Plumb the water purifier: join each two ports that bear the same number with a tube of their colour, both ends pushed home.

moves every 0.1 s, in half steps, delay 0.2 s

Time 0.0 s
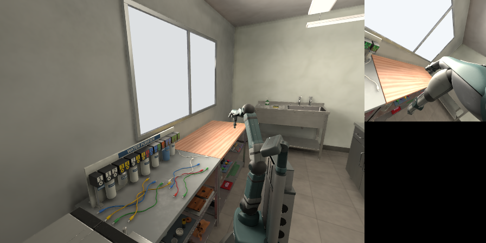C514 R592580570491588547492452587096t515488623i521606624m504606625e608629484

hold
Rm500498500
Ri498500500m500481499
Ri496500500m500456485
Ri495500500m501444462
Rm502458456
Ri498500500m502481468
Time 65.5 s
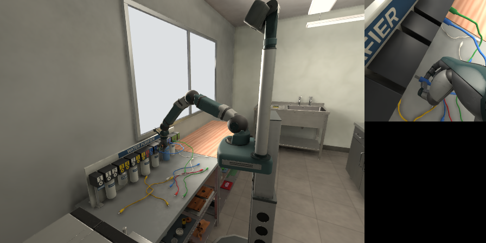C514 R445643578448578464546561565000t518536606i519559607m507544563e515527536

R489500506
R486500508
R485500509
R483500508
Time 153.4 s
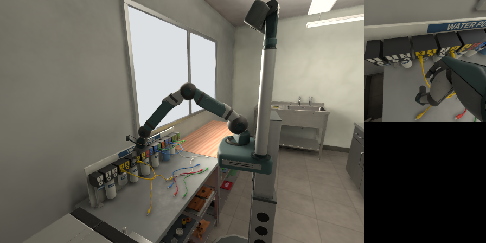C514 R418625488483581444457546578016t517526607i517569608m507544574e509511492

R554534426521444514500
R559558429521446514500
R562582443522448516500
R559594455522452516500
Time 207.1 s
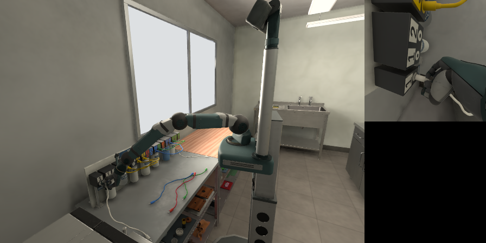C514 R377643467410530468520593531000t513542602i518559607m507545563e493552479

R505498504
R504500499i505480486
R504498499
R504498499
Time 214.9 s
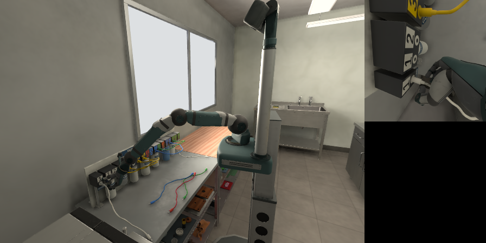C514 R382641469409529469519593531016t518525606i517569608m506543576e494545480

R539490498511486501500
R537498482518474501500
R542504473524466502500
R551510468529458505500
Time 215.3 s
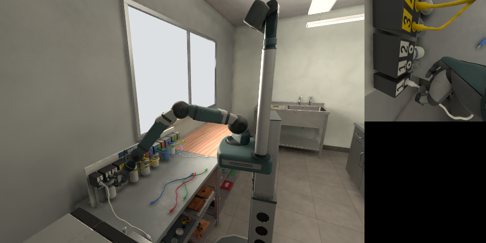C514 R390639469412530463515591539016t517525606i517569608m506543575e496536481

R556512464535452506500
R558514460536448505500
R555514460536448505500
R552514462536448508500
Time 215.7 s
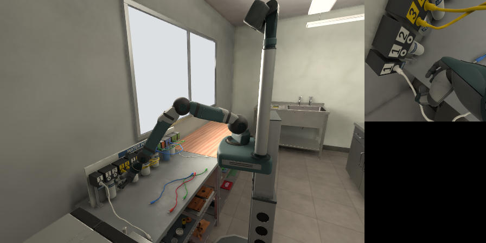C514 R402642462426538444495580560016t517525606i517569608m506543575e498531478

R549512465536448508500
R544510466536448508500
R540510467538448506500
R535510470536448508500
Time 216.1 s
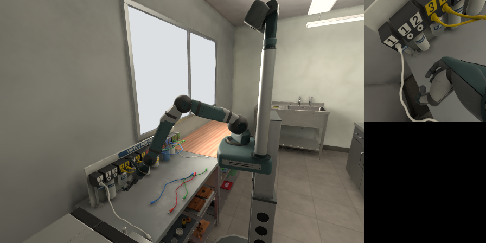C514 R413645454447551433467561572016t517525606i517569608m506543575e500528476

R529508472536450508500
R524504476537450509500
R519504478539448508500
R515504481539448508500
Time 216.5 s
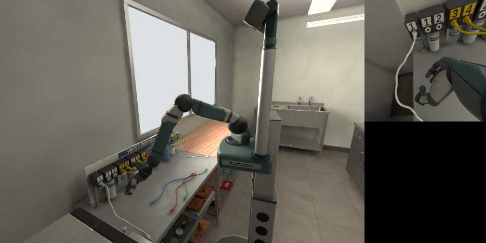C514 R420647449468567433439539569016t517525606i517569608m506543575e501527474

R516506478537450509500
R520510474536450510500
R524514469536448510500
R530516464536448510500
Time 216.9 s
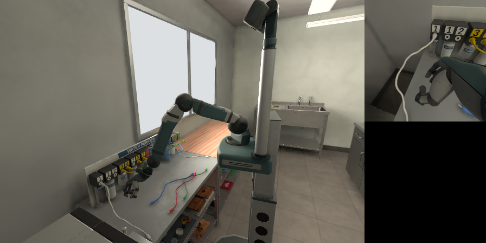C514 R424649445485582445415518550016t517525606i517569608m506543575e501527472

R533518462536448510500
R539520459536448510500
R541522458534448512500
R541522455534448512500
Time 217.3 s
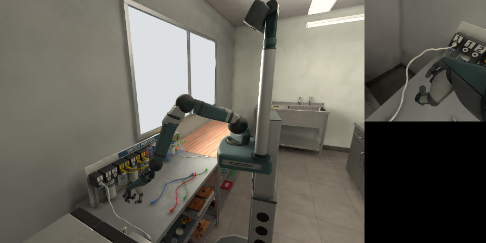C514 R431653439496593464402502518016t517525606i517569608m506543575e502527467

R540522457534448512500
R541522458533448513500
R541524458533448513500
R541524461534448514500
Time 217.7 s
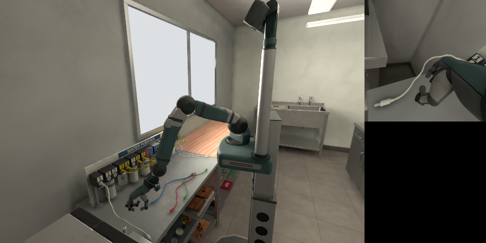C514 R439658431497599486402494480016t517525606i517569608m506543575e503529461

R538524463532446516500
R534522469532448516500
R531520471532448516500
R524518476529454515500
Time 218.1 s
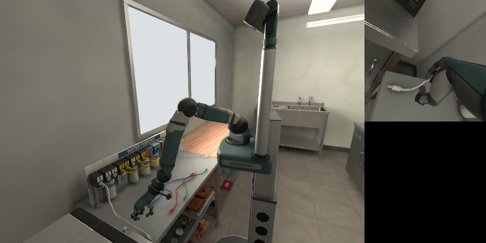C514 R446663425487599507417493444016t517525606i517569608m506543575e505531455

R518514484525462513500
R511510491519470511500
R506506495515478509500
hold
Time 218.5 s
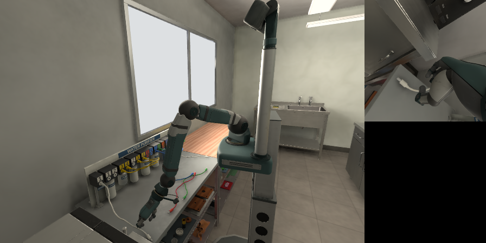C514 R449666422474595519437499423016t517525606i517569608m506543575e506533452

R500502497503496500500
R500500500
R500500500500500500500
hold
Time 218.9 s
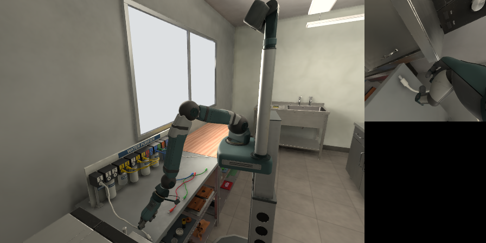C514 R449666422471593521441500419016t517525606i517569608m506543575e506533451

R500518500498506497500
R500542500494512492500
R500556500493512490500
R500552500495510494500
R500536500
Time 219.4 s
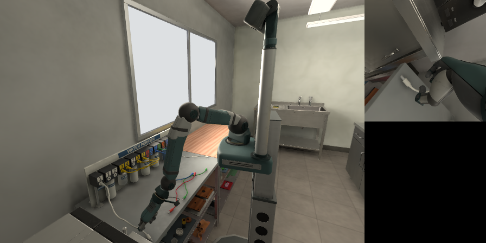C514 R449672422476595520437500422016t517525606i517569608m506543575e504539450

hold
hold
hold
R500516500t500502500i500498500
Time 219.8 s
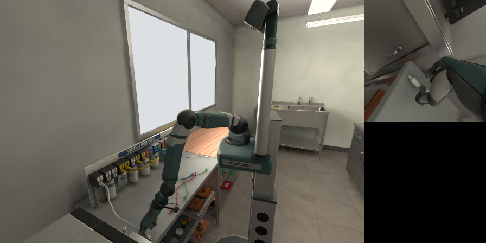C514 R449678422478596519435500424016t517525606i517569608m506543575e503543450

R500530500i500498499
R500538500t500509497i501491496m500500497
R500534500t500502499i501497499m500500499
R501526502t501509497i502491497m500500498
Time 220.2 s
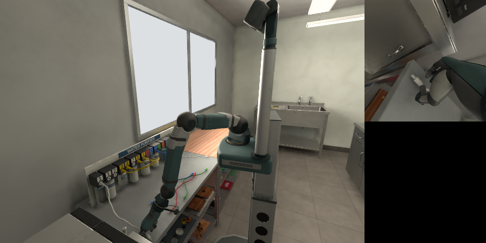C514 R449683422478596519435500424011t517528606i518566606m506543574e502548449

R501518502t500499501i500499501m500500501
Rt501507498i501493498m500500499
Rt500496502i499505503m500500502
Rt500496502
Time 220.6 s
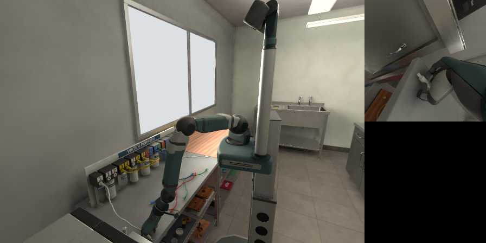C514 R449687422478596519435500424003t518533605i519560605m506543573e502552449

Rt500494502i499506502
Rt499497501i499502501
Rt500499500
hold
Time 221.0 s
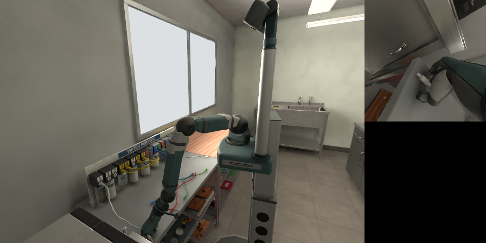C514 R449687422478596519435500424011t518529606i518565608m506543574e502552449

Rt500501500
hold
Rt500503500i501497500
R499502498t500504499i501496498m500500499
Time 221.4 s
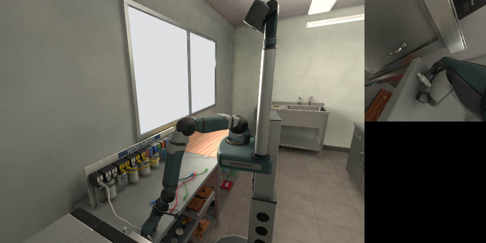C514 R449687422478596519435500424010t518529606i517565608m506543574e502552449

Rt500502500i500497500m500501500
R500502497499504498500t500504498i500495498m500500499
R500500497495508496500t500500501i500500501m500500501
R499500498491516492500t501502499i501496499m500500499
